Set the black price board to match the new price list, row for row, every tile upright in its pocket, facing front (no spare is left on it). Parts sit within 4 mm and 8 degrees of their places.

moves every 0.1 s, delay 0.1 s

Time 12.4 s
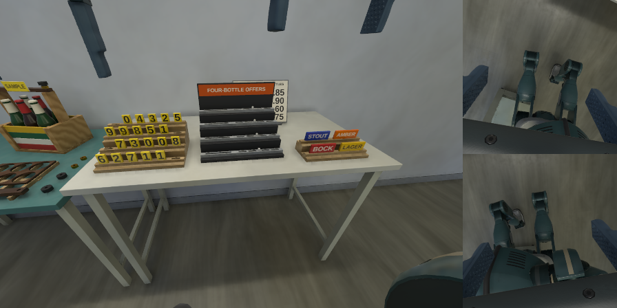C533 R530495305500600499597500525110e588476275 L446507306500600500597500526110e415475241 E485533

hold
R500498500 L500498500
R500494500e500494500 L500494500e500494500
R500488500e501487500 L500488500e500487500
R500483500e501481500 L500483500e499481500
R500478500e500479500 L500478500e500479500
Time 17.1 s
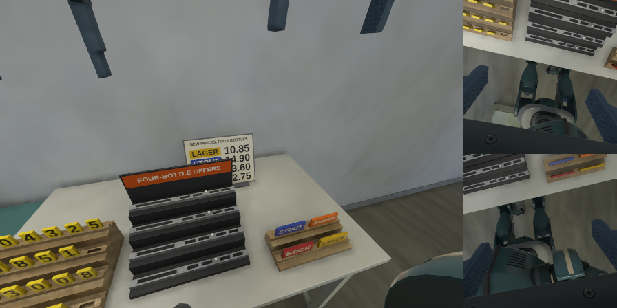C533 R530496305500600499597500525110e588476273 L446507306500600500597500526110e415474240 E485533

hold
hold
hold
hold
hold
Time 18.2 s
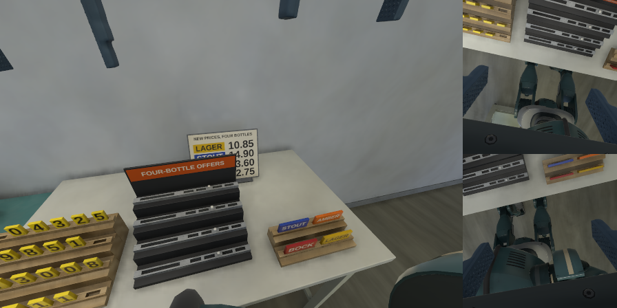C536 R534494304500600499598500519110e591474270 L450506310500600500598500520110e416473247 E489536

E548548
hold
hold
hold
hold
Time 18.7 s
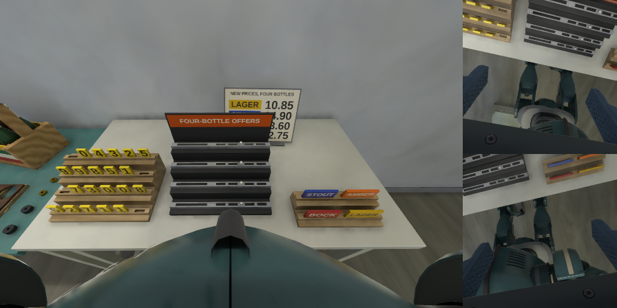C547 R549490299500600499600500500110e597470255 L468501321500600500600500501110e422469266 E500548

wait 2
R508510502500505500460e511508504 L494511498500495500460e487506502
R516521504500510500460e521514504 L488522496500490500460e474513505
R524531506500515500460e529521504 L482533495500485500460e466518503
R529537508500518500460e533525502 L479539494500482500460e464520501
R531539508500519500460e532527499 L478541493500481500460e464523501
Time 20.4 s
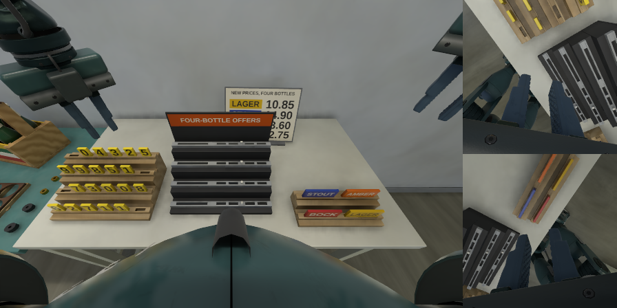C548 R588541308499600500567500426022e632510253 L439554312500600500567500574022e382502263 E500548

R523546506500519499500 L477542493500480500500e482534487
R516548504500519500500 L477542493500480500500e483535485
R512550503501520500500 L477542493500481500500e486534484
R509551502501519500500e505525493 L478542493500481500500e488535483
R507551502500519500500e503521496 L479542494500481500500
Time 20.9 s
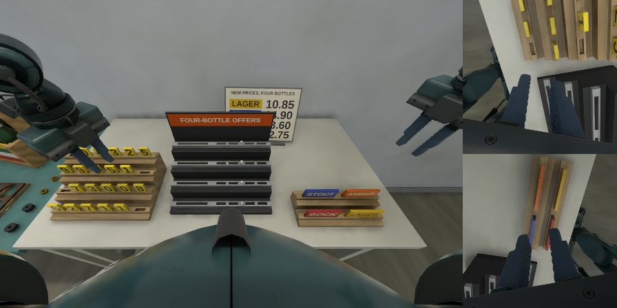C548 R598565310500600500536500407022e636524247 L427576309500600500537500593022e373520256 E500548

R505552502500519500500e503517496 L482543495500481500500
R503551502501518500500 L486545496500482500500
R502551501501515500500 L490546497500485500500
R501548501500511500500 L493544499500490500500e499512501
R501540501500506500500 L497536500500495500500e499509504
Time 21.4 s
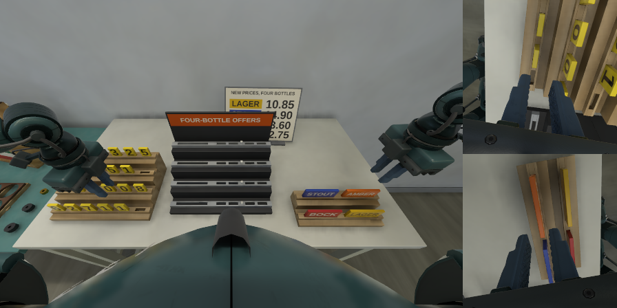C548 R600590311500600500506500400022e637532246 L419598306500600500507500600022e370531250 E500548

R500528501 L499525500
R500514500e501503501 L500512500
hold
hold
hold
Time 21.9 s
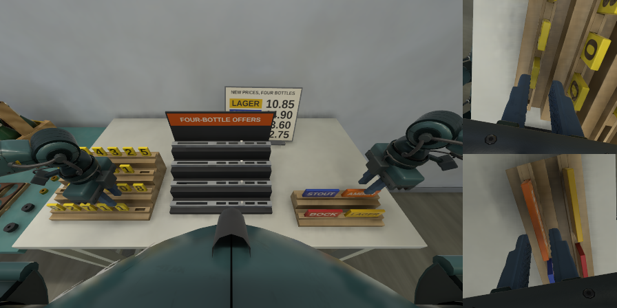C548 R601605311500600500499500400022e637533248 L418611306500600500500500600022e370534252 E500548

hold
hold
L500503498
L500507497
L501509496
L501509497
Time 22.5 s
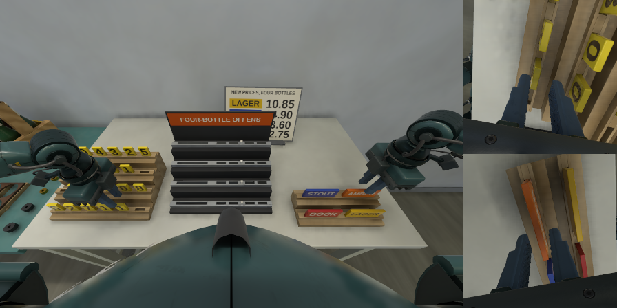C548 R601605311500600500499500400022e637533248 L418612305500600500500500600022e370534252 E500548

L500511498
L500514499
L500513500
L500510500500500500478
L500506500
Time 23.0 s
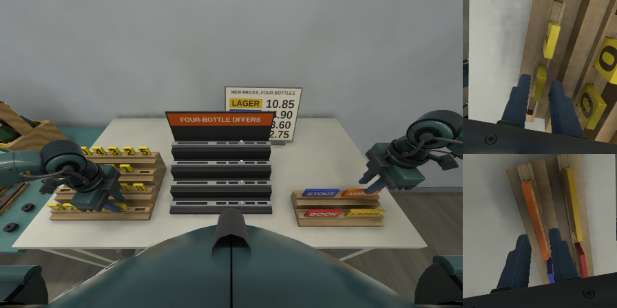C548 R601605311500600500499500400022e637533248 L418618304500600500500500600022e371535253 E500548

L500503500
hold
hold
L500497500
L500492500
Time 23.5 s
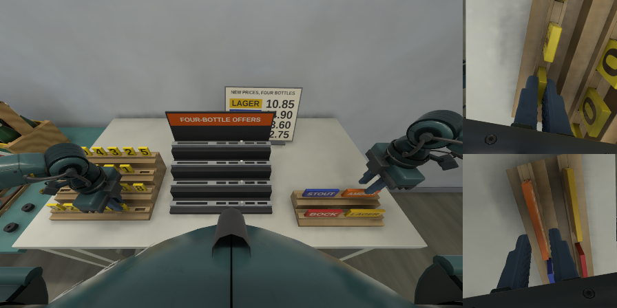C548 R601605311500600500499500400022e637533248 L418620304500600500500500600007e371535254 E500548

L501482500
L504475500
L520477501
L539484502
L550492503
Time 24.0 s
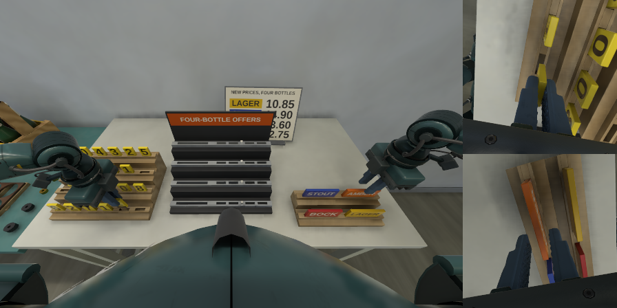C548 R601605311500600500499500400022e637533248 L420612304500600500500500600007e371534253 E500548

L553497503500499500500
L554499503
L553499503
L553499504
L553500504
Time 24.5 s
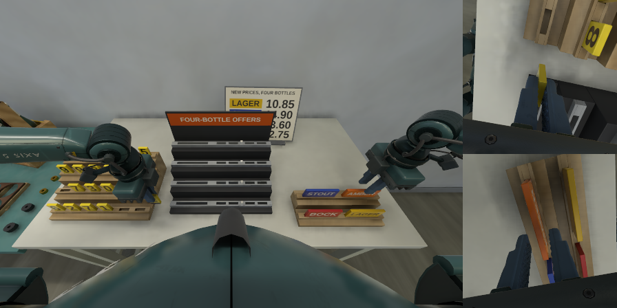C548 R601605311500600500499500400022e637533248 L449609306499600500500500600007e383530279 E500548

L553500503
L553499503
L552499503e546500533
L551500503500500499500e546500528
L550504503e547504524
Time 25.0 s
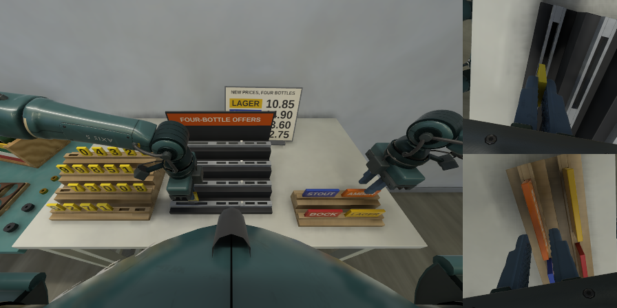C548 R601605311500600500499500400022e637533248 L477608308499600500499500600007e406530301 E500548

L544509503e544507519
Re500501500 L528513502e528510512
L512514501
L502510500
hold
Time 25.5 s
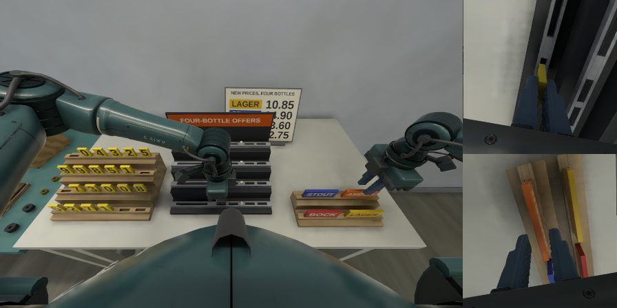C548 R601605311500600500499500400022e637534248 L495614309500600500499500600007e423535309 E500548

L499501500
hold
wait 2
R499503500 L499503501
R498506501 L498506502
R497507501499499501500 L498507502
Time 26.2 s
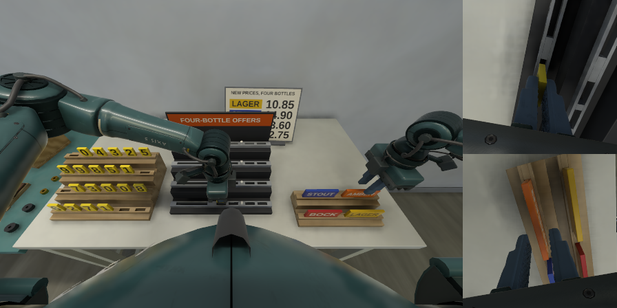C548 R601606311500600500499500400022e637534248 L495615309500600500500500600007e424535309 E500548

R497508501499498501500 L499505501
R498511500 L500506500
R499514500 L500507500
R500513500 L500508500
R500510500500500500478 L500507500
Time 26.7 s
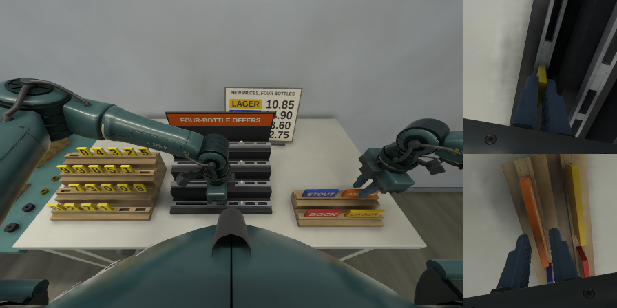C548 R600611311499600499501499400022e637534250 L494619310500600500500500600007e424537309 E500548

R500506500
R500503500
hold
R500501500
hold
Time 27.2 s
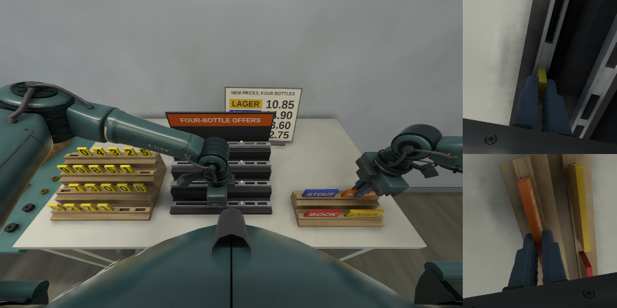C548 R600614311499600499501499400007e637534251 L494621310500600500500500600007e424539310 E500548

hold
R500497500 L500500500500500500510
R500491500 L500500500500500500509
R499478500
R496467500 L500499500
R485461499 L500496500
R472461499 L499491500
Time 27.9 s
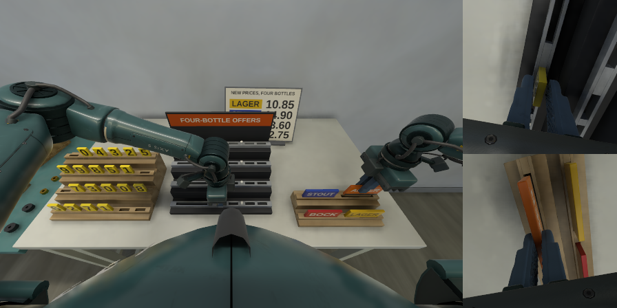C548 R599605311499600499501499400007e637534249 L494620310500600500500500600016e424538309 E500548

R458474500 L493481500
R448490499 L483474499
R443500499 L467478498
R443503499 L452487497
R442505499 L444494497e449489471
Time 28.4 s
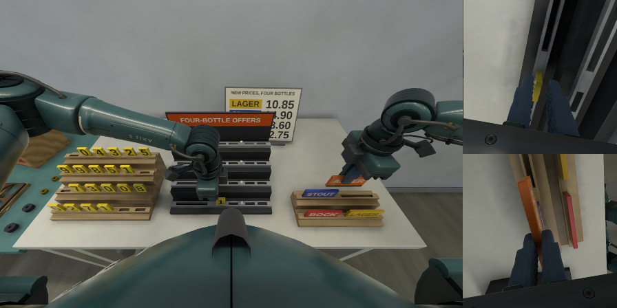C548 R577595311500600499501499400007e633528263 L487611309500600500500500600016e415533306 E500548

R443505499 L443499497e450492466
R443505499 L443500497
R443504499 L443500496500500501506
R442504498 L443500496
R444504498500500502500 L444501497
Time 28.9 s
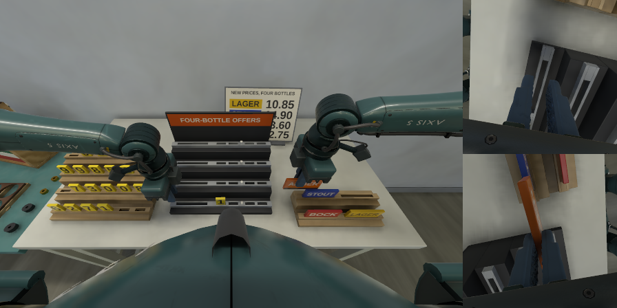C548 R551597311501600499501499400007e616523288 L460610308501600500499500600016e388530287 E500548

R444504498e454498533 L443501497
R444504499 L443500496
R444504499 L443500496
R444504498 L444501497500501501500
R444504498 L446503498
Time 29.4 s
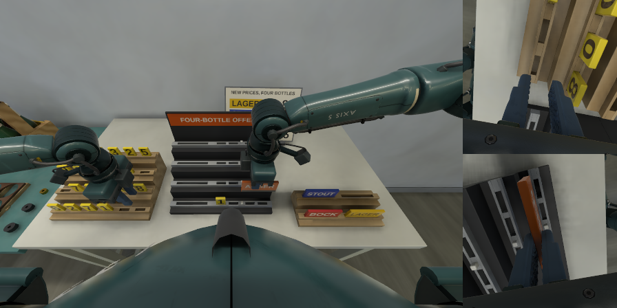C548 R518599310500600499500499400007e590523306 L427609305500600500500500600022e372534258 E500548

R444504498 L451506497
R444504498 L465509498
R444505498 L481510499
R444506499 L492507500
R446509499500501500500
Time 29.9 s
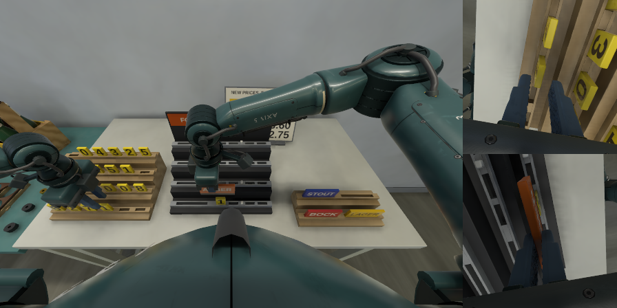C548 R489602309500600500500500400007e560527312 L406613304500600500500500600022e369537242 E500548

R454519499
R465529500
R481529501
R495522501
R501512501
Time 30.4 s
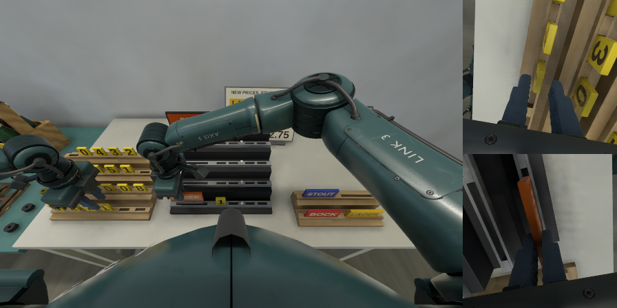C548 R467612309501600500500500400007e539536310 L406614304500600500500500600022e369537242 E500548

hold
hold
hold
R504502501500499500500
R508504502
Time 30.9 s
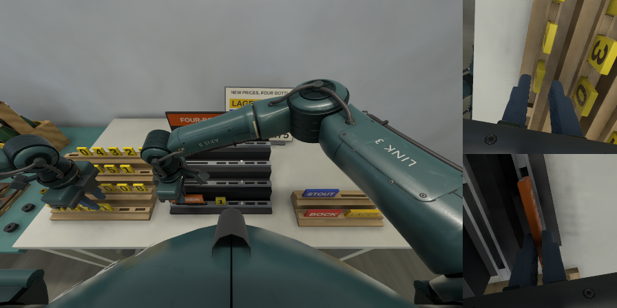C548 R467615309500600500500500400007e538538310 L406614304499600500500500600022e369537242 E500548

R507503502
hold
R500500500
hold
L500501500
R500501500 L501509500
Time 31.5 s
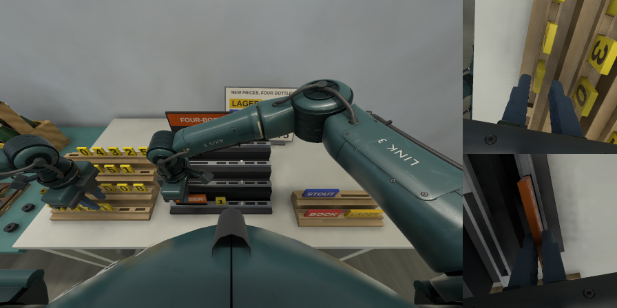C548 R469616310500600500501500400007e540538310 L406614304499600500500500600022e369537242 E500548

R500502500 L501516500
R500506500 L500516500
R500510500 L500512500500500500478
R500510500 L500507500
R500508500 L500503500
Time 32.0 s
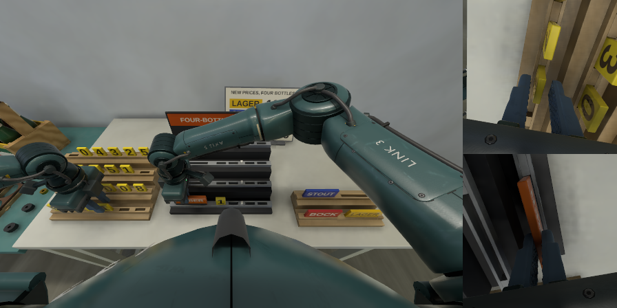C548 R470618310500600500501500400007e540539310 L406619304499600500501500600022e369537244 E500548

hold
hold
hold
R500501500500500501510
R500501500500500501509
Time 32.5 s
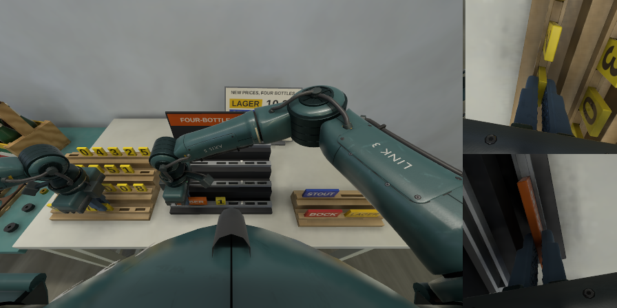C548 R470620310501600500501500400007e539540310 L406620304499600500501500600007e369537245 E500548

hold
hold
L500498500
L500494500
R500498500 L501484500
R500494500 L502471500
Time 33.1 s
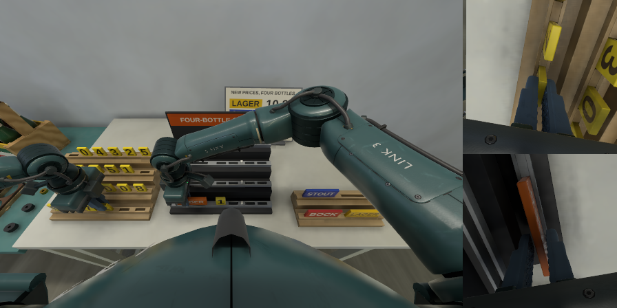C548 R470621310500600500501500400016e540541310 L406619304500600500501500600007e369537244 E500548

R504485500e505487502 L508461503
R510476499 L520457506e501492511
R524475498 L534463511499500500500e505486528
R540482496 L546476516e509480544
R552491495 L553489519e514483554
